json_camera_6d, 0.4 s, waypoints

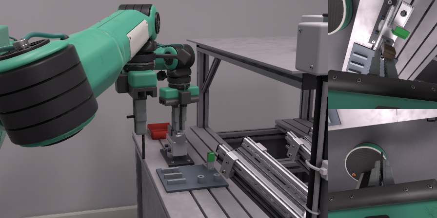R -48 38 825, 2 97 24, 27 23 -94, 5. L 46 52 1225, 1 97 25, 90 -12 42, 9. Base. Camera 473, -1 -97 -25
{"right": {"position": [-0.048, 0.038, 0.825], "rotation": [0.963, -0.082, 0.256, 0.269, 0.229, -0.936], "gripper": 0.005}, "left": {"position": [0.046, 0.052, 1.225], "rotation": [-0.434, -0.219, 0.874, 0.901, -0.118, 0.417], "gripper": 0.009}, "base": [0.000, 0.000, 0.000]}

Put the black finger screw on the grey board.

{"right": {"position": [-0.048, 0.039, 0.825], "rotation": [0.963, -0.082, 0.256, 0.269, 0.229, -0.936], "gripper": 0.000}, "left": {"position": [0.124, 0.112, 1.109], "rotation": [-0.245, -0.235, 0.940, 0.969, -0.074, 0.235], "gripper": 0.007}, "base": [0.000, 0.000, 0.000]}
